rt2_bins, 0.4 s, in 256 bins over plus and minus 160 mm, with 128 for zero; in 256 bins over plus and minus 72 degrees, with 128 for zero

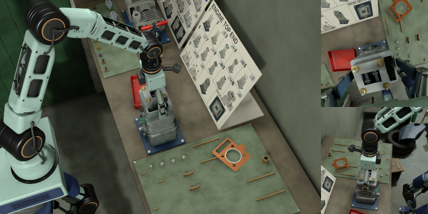R 471 137 184, 0 0 -100, 1 -100 0, 134. Base. Camera 258 -830 1469, 14 58 -80, 95 -31 -7

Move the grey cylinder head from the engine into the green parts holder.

0 128 128 126 128 128 128 82 128 128 128
